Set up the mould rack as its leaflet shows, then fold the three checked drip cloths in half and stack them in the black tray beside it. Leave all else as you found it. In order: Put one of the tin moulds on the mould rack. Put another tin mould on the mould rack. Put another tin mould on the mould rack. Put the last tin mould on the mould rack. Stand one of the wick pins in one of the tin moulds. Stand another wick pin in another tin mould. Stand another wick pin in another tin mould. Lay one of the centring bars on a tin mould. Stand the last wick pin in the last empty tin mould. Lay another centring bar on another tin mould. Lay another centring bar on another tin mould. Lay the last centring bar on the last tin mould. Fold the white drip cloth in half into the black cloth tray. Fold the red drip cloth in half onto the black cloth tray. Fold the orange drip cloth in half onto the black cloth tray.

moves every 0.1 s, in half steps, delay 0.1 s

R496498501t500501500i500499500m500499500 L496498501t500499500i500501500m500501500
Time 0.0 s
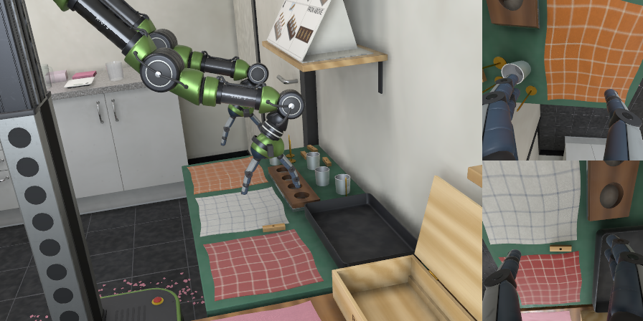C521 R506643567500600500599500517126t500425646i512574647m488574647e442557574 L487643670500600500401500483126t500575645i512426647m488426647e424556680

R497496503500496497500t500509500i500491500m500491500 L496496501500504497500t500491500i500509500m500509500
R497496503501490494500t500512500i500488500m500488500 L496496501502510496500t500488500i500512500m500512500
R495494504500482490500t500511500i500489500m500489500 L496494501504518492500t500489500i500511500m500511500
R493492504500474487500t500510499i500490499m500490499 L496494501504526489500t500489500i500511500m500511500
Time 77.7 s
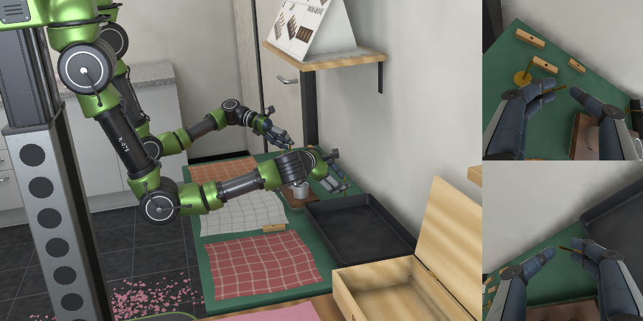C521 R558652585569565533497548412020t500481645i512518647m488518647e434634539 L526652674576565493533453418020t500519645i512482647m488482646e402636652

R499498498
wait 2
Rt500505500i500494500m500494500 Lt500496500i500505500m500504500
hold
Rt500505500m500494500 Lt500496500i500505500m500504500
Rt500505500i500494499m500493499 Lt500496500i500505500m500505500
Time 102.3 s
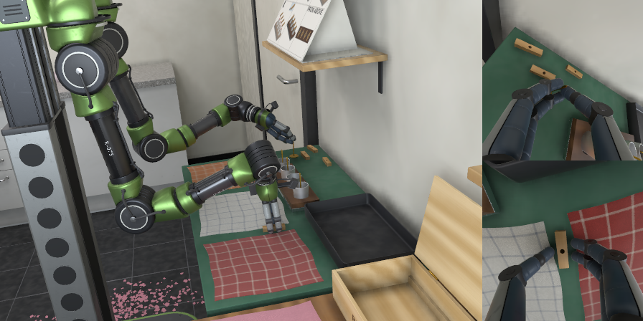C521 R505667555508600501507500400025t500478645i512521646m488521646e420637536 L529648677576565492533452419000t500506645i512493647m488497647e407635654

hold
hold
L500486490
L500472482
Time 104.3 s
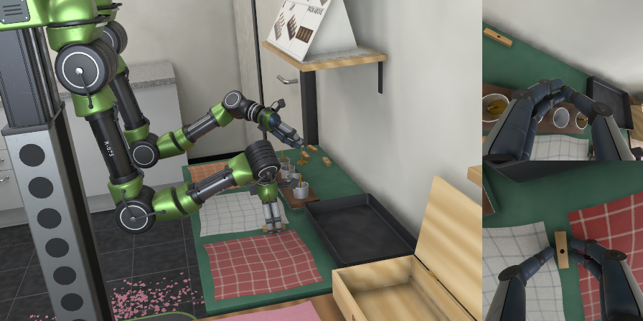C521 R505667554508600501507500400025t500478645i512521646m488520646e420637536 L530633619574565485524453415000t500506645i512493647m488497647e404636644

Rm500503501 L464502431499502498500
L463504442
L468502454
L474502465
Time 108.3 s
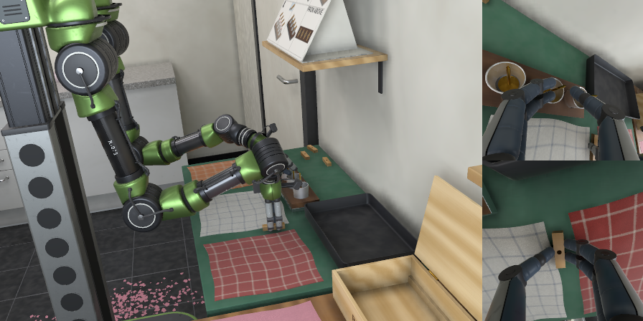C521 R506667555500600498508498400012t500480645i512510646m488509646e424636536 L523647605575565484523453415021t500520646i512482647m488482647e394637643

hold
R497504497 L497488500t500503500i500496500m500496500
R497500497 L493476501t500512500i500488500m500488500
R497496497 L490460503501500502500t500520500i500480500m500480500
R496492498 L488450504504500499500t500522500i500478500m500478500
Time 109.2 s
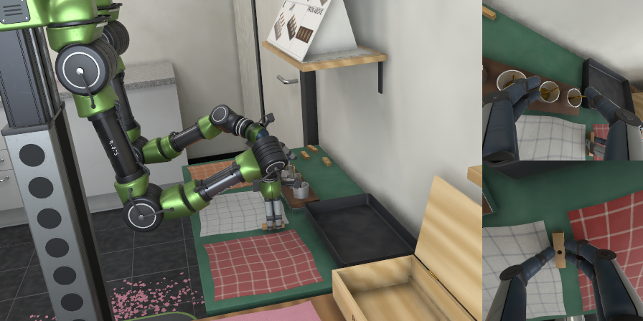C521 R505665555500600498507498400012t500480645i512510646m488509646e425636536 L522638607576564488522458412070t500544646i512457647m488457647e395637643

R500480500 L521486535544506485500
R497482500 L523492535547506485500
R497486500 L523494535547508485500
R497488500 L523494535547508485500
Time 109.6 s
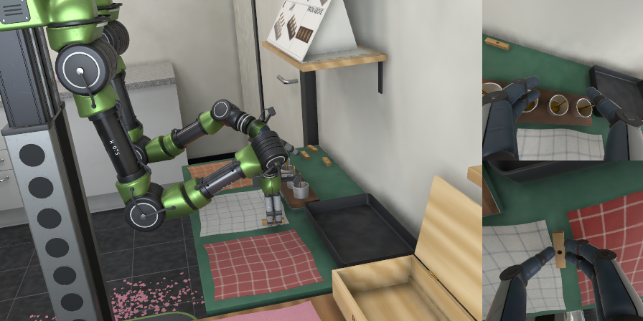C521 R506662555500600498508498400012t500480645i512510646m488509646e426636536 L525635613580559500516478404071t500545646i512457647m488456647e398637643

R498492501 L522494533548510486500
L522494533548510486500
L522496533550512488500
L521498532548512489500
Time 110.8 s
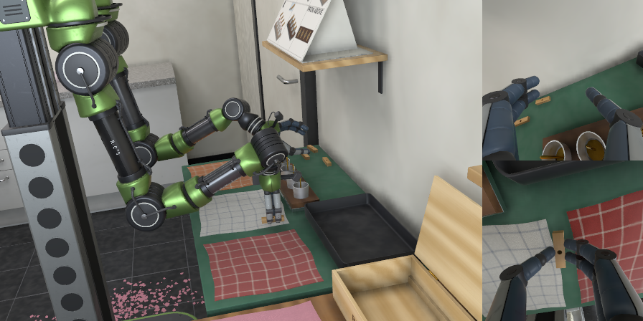C521 R506661555500600498508498400012t500480645i512510646m488509646e426636536 L537634628592535518496554416071t500545646i512457647m488456647e406636642

L517502524546520496500
L517502524547520498500
L515502524546522499500
L515504524545522502500
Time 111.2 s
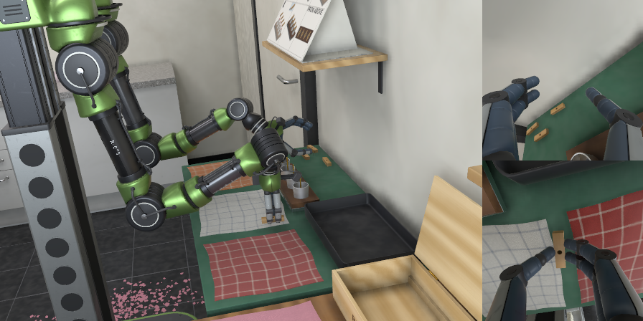C521 R506661555500600498508498400012t500480645i512510646m488509646e426636536 L540634632595528515489574433071t500545646i512457647m488456647e408636643

L515504524545524502500
L515504524545524502500
L515504524544524503500
L515504524543524506500
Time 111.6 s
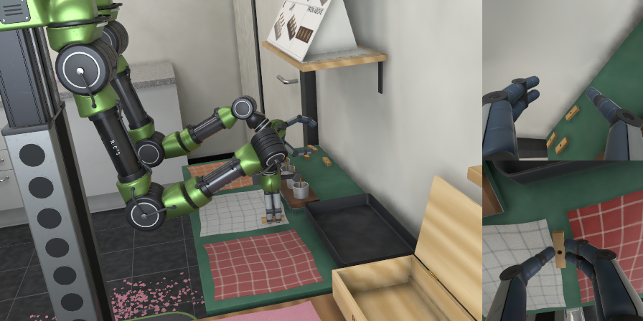C521 R506661555500600498508498400012t500480645i512510646m488509646e426636536 L542635636596526509481588456071t500545646i512457647m488456647e411635643

L515504524543524506500
L513506523543526509500
L512508521543526509500
L512506521542526510500
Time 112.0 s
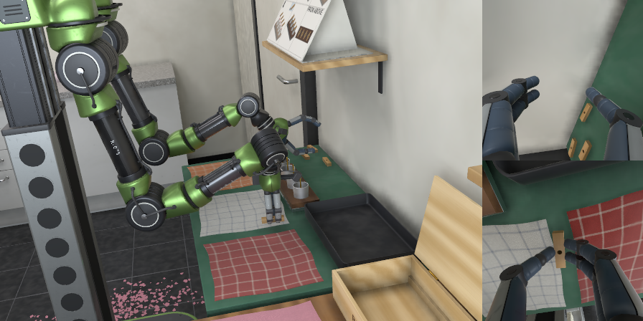C521 R506661555500600498508498400012t500480645i512510646m488509646e426636536 L545636640596528502473595482071t500545646i512457647m488456647e415634644

L511508522542526510500
L511508522540528511500
L512508521540528514500
L512510521538528515500
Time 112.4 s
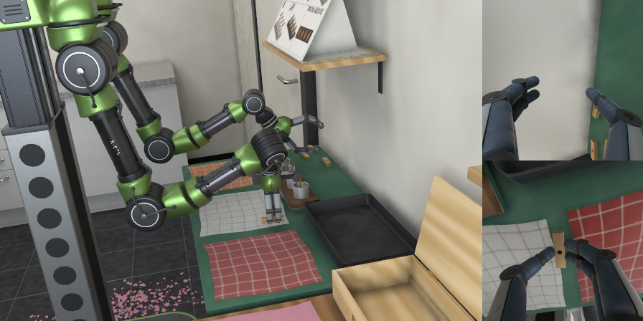C521 R506661555500600498508498400012t500480645i512510646m488509646e426636536 L547638643594533495467594508071t500545646i512457647m488456647e420632644

L512510521540528517500
L511512522540528517500
L511510520538528518500
L509512521536528519500
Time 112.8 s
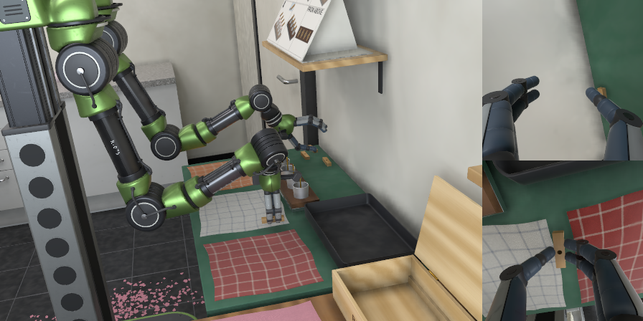C521 R506661555500600498508498400012t500480645i512510646m488509646e426636536 L549640646589544488462586534071t500545646i512457647m488456647e426630645

L511512520535530521500
L509514521535530523500
L511514520535530523500
L509514521536528525500
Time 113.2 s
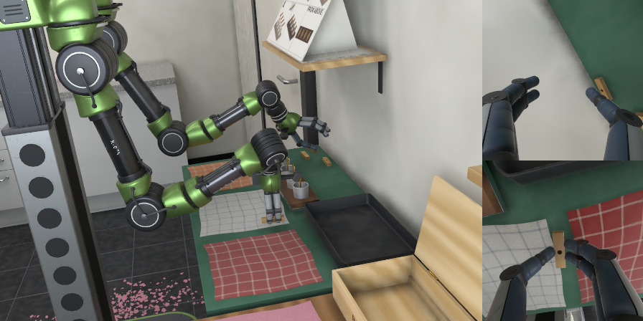C521 R506661555500600498508498400012t500480645i512510646m488509646e426636536 L551643649581557484460573556071t500545646i512457647m488456647e432627646

L509516521534528526500
L509516521533528527500
L509518521531528529500
L511518522531528529500
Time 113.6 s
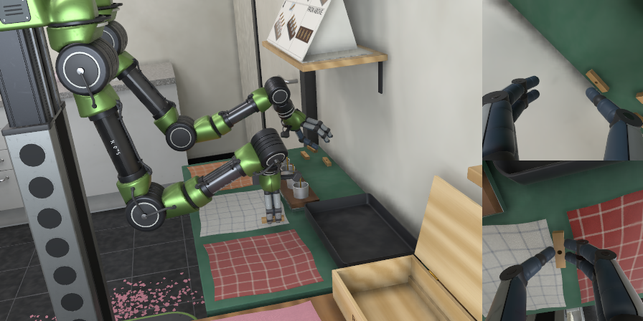C521 R506661555500600498508498400012t500480645i512510646m488509646e426636536 L552646653569571484462555574071t500545646i512457647m488456647e439623646

L511520522530528530500
L511520522528528531500
L509520521527526533500
L509520521525524531500
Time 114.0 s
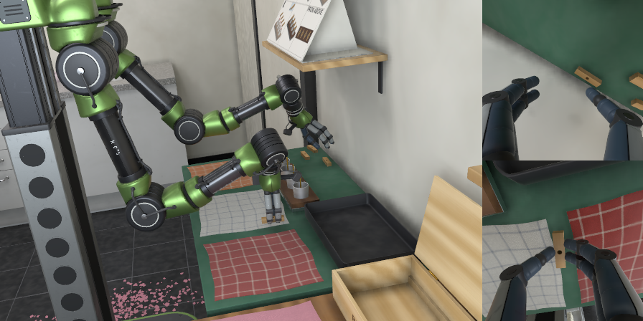C521 R506661555500600498508498400012t500480645i512510646m488509646e426636536 L554650656553584486467535587071t500545646i512457647m488456647e447617646

L507518518522522526500
L506514513518518522500
L502508509
hold
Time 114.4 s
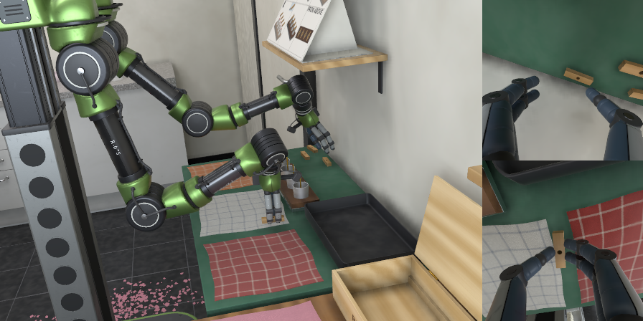C521 R506661555500600498508498400012t500480645i512510646m488509646e426636536 L555653659539592491474520594071t500545646i512457647m488456647e453612645

hold
L498498501
hold
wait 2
R502490512502498496500 L500504503504504505500
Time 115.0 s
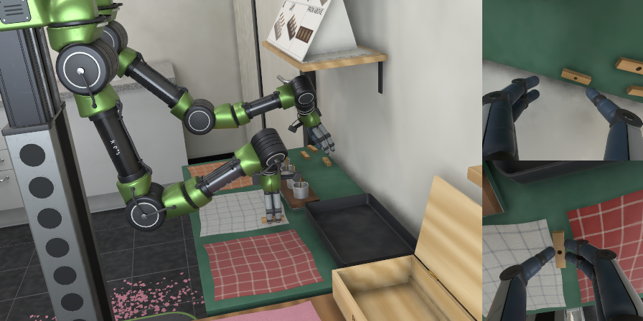C521 R506661555500600498508498400012t500480645i512510646m488509646e426636536 L556653659537592492474519595071t500545646i512457647m488456647e453612645

R505482525504496492500 L501508507506506511500
R511468542505494488500 L504516512510510518500
R517460556504492486500 L507522515512514521500
R523448566505490488500 L510528518515516524500
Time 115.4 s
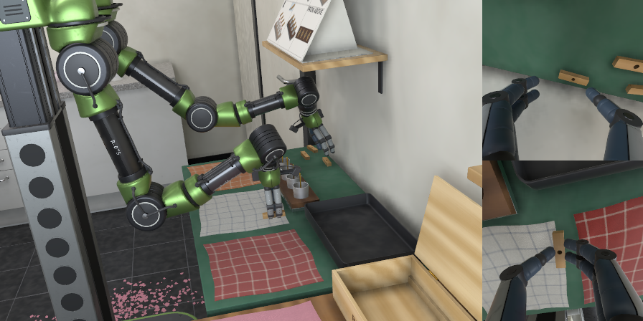C521 R507657560505600500510499401012t500480645i512510646m488509646e427636537 L556656661530595494478513597071t500545646i512457647m488456647e457608645

R527442571504488489500 L511530520516516526500
R530436571503488495500 L510530518515514524500
R531436570500488500500 L507528515512512521500
R530440568500488503500 L503526510507510515500
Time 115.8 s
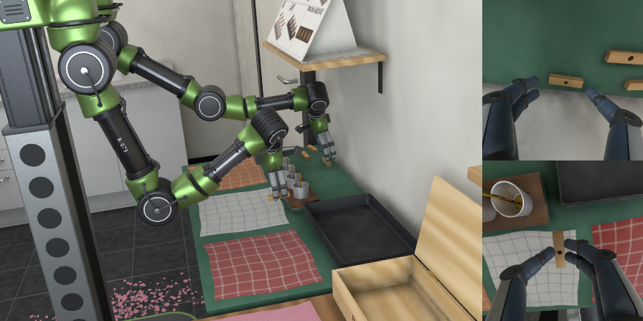C521 R512648571509600502517500401012t500480645i512510646m488509646e435633540 L558661664516599500485502599071t500545646i512457647m488456647e465598645

R530446566499490506500 L501524507505506509500
R525456559 L501522504
R520466553500496503500 L500518503
R513476541 L498514501
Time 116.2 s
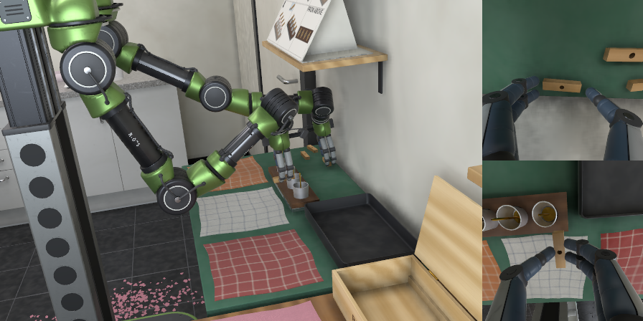C521 R517640581507600501521500402012t500480645i512510646m488509646e445629545 L559665665512599502487500599071t500545646i512457647m488456647e469592645

R510484531 L497510500
R505490519 L497506500
hold
Li500499500
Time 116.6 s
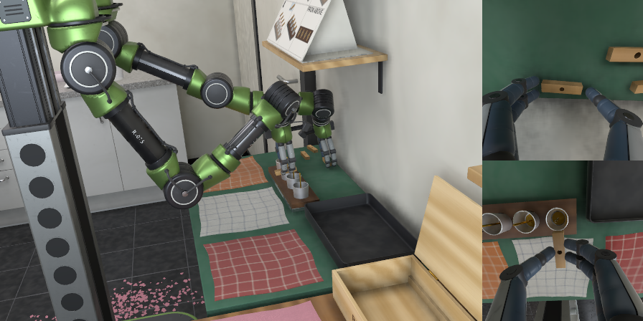C521 R518638585507600501522500402012t500480645i512510646m488509646e448628547 L559667665512599502488500599071t500545646i512457647m488456647e470591645

hold
hold
R506500501501498502500
R513500503 L494502499
R521500506501498504500
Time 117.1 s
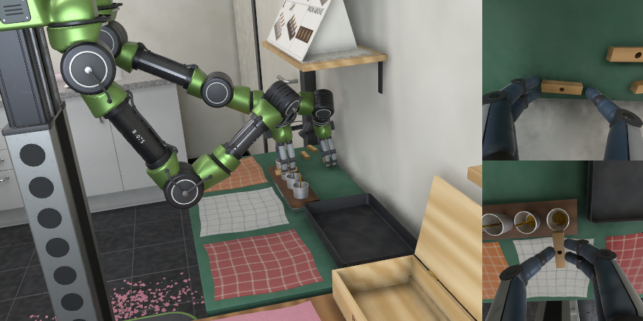C521 R519638586506600502522500402012t500480645i512510646m488509646e448627547 L559667665512599501488500599071t500545646i512457646m488456647e470590645

R526500507501498507500 Li500498501
R530502509501500507500
R533502509501500507500 L494504499
R530504509
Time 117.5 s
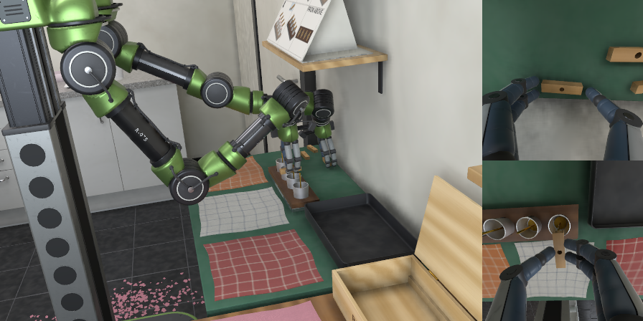C521 R523639587503600502523501403012t500480645i512510646m488509646e453625548 L559667665512599501488500599071t500545646i512457646m488456647e470591645

R529504507
R523504507
R518504506 L492506499
R511502504
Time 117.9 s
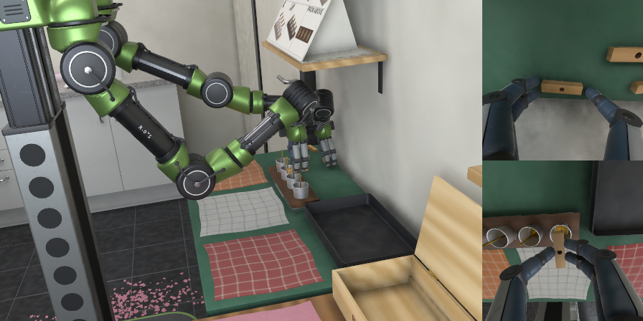C521 R528640588501600502522502403012t500480645i512510646m488509646e457623549 L559667665512599501488500599071t500545646i512457646m488456647e470591645

hold
Li500497501
hold
hold
R497500500
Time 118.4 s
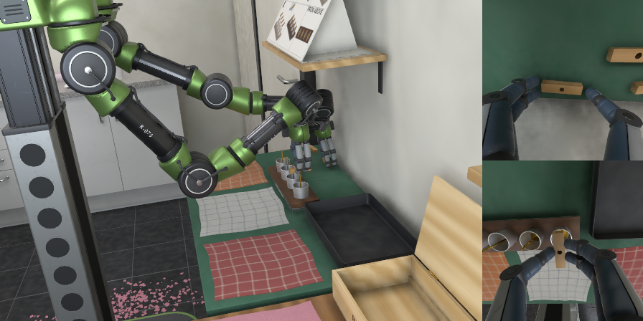C521 R529640588501600502522502403012t500480645i512510646m488509646e457622549 L559667665512599501487501599071t500545646i512457647m488456647e470592645

R497504500
R497508500
R497512500498500501500 Li500496501
R497514500
R497518500500500503500
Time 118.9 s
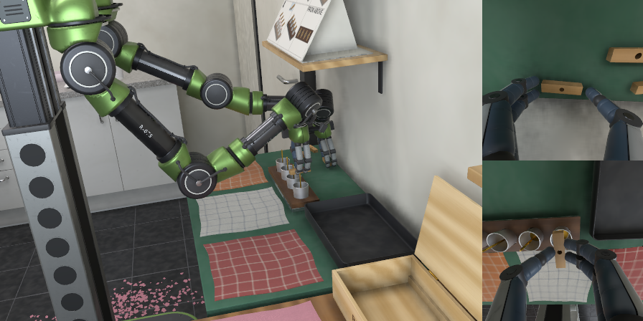C521 R529641588501600502522502403012t500480645i512510646m488509646e457623549 L559667665512599501487501599071t500545646i512457647m488456647e470592645

R499520498
R499524498500500503500
R499524498 Li500496500
R500526500 L492508499
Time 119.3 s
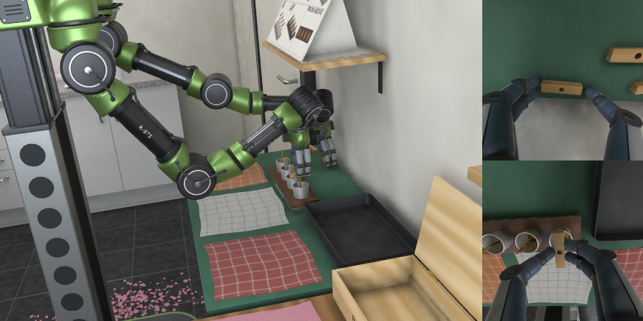C521 R529645588499600502522502403012t500480645i512510646m488509646e456623549 L559667665512599501487501599071t500545646i512456647m488456647e470592645

R500524500
R498524501
R497518500498500501500
R497514500 Li500496501
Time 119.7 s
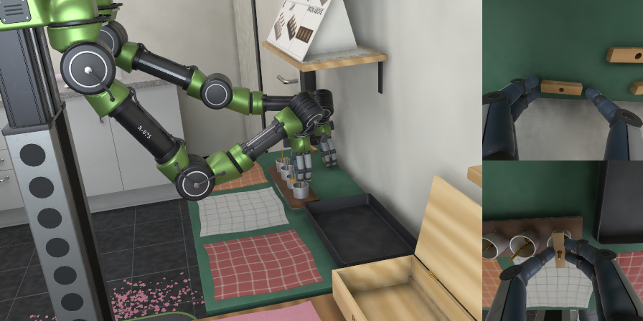C521 R529649588499600502522502403012t500480645i512510646m488509646e455624549 L559667665512599501487501599072t500545646i512456646m488456647e469592645

R500508500 L492508496
R500504500
hold
hold
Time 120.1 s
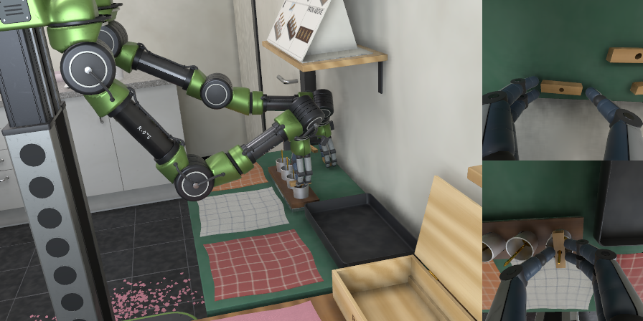C521 R529651588498600501522501403012t500480645i512510646m488509646e455624549 L559667665512599501487501599071t500545646i512456646m488456647e470591645

Rt500504499i500497499m500497499 Lt500497500i500502501m500504500
Rt500501500i500499500m500499500 L492508499t500489500i500510501m500510500
Rt500499500i500501500m500501500 Lt500497500i500503501m500503500
Rt500498500i500502500m500502500 Lt500495499i500507500m500504499
Rt500497500i500504500m500504500 Lt500495499i500509500m500504499
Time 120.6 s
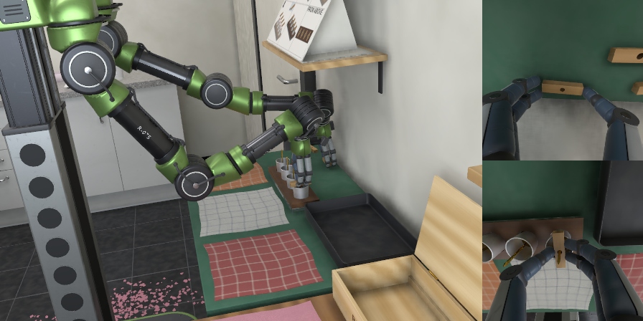C521 R529651588499600501522501403014t500479646i512511647m488510647e455624549 L559667664512599501487501599061t500539646i512459646m488462647e470591645

Rt500496500i500505500m500505500
Rt500495500i500510500m500511500 Lm500504500
Rt500498500 Lt500497500i500510500m500503500
Rt500501500 Lt500497500m500503500
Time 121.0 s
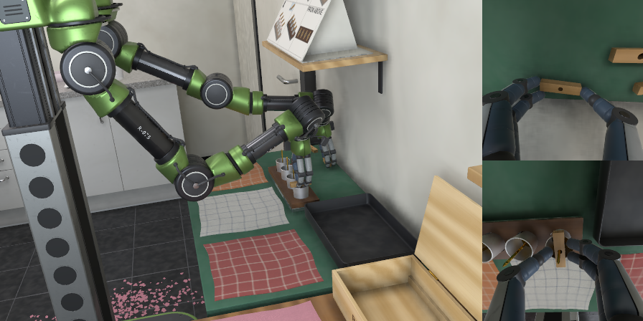C521 R529651588499600501522501403025t500475646i512518646m488517647e455624549 L559667664512599501487501599056t500535645i512459646m488466646e470591645

Li500511500
Lt500497499m500502500
Ri500501500
Lt500497499
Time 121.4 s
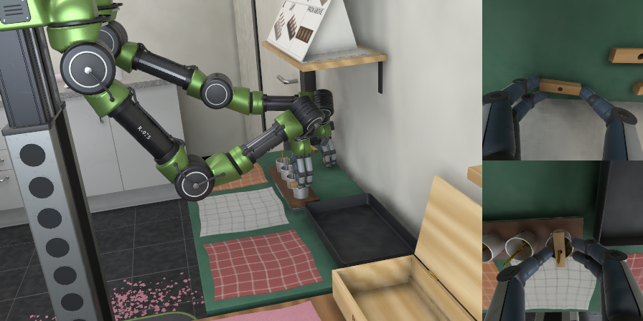C521 R529651588499600501522501403028t500476646i512522647m488522647e455624549 L559667664512599501487501599054t500534645i512459646m488469646e470591645

Lt500497500
hold
hold
R498494501 Lm500501500
R498488501 L490506503
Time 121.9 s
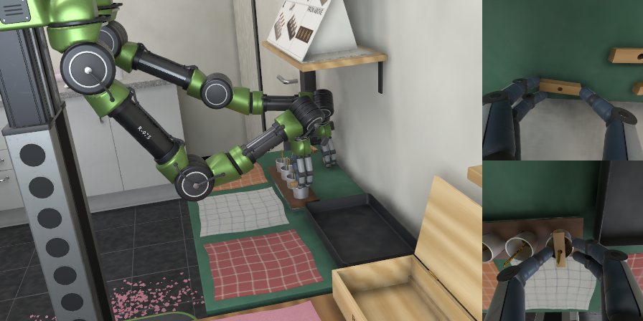C521 R529650588498600501522501403029t500476646i512522647m488522647e455624549 L559667664512599501487501599053t500534645i512459646m488469646e470591645

R498480501 L490504503
R498474501 L490502503
R496468501 L491500502
R492464499502500499500 L491498502i500512500
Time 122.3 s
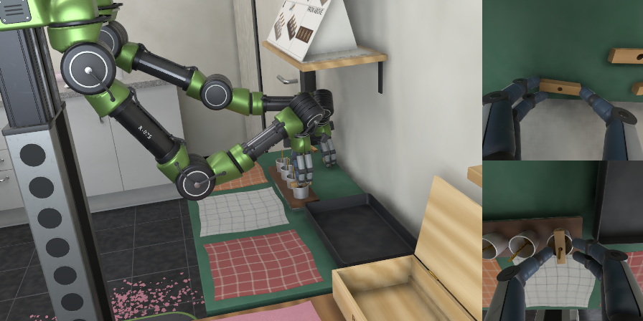C521 R529647588498600501523501403029t500476646i512522647m488522647e456623549 L559667665512599501487501599053t500534645i512459646m488469646e469592645

R485464497502500493500 L491496502
R474466493501500489500 L493494501503500500500t500496499
R459468485502500480500 L493492501
R449472475503500475500 L493490498
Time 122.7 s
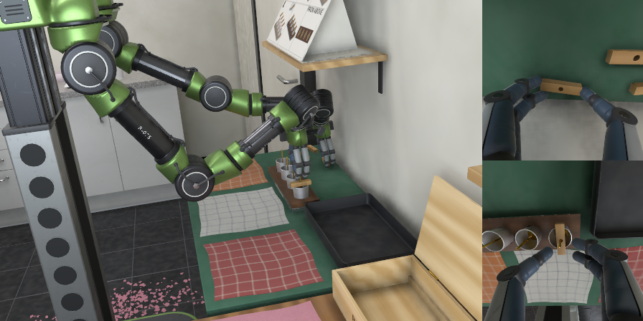C521 R526641587504600502523501403029t500476646i512522647m488522647e453625548 L558666665512599502487500599053t500535645i512461647m488470646e468593645

R441476460503498469500 L493488498
R441482450503498466500 L493486498
R449486444501492463500 L493486498
R462492444498488463500 L493486498
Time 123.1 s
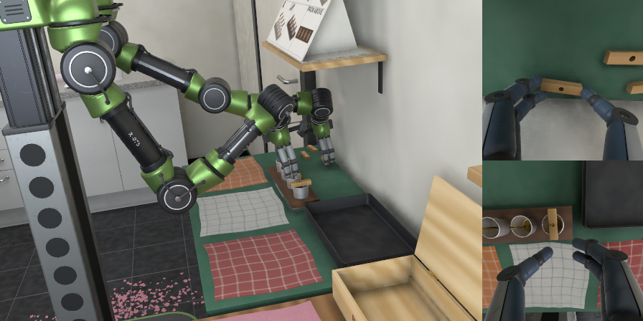C521 R517638580522597504524499403029t500476646i512522647m488522647e440632543 L558665665512599502487499599053t500536645i512461647m488470646e467595645

R477496449494480464500 L492486496
R489498458489476465500 L492486496
R496500464488472466500 L491488495
R499500467487470465500 L492488496
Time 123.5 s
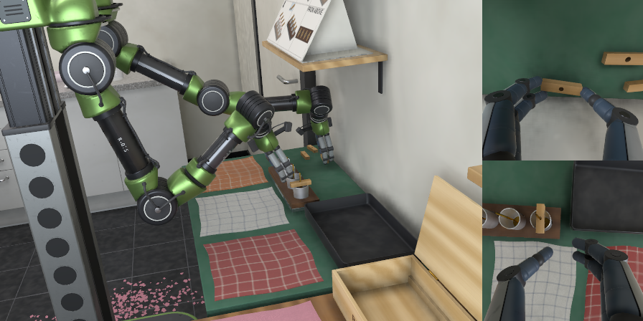C521 R515638573541591504534489407029t500476646i512522647m488522647e430635540 L557663664512599502487499599053t500536645i512461647m488470646e466597645

R500502469487468465500 L492486496
R502502470487468465500 L492486496
R503500469485468463500 L491486495
R503500469487468465500 L491488495
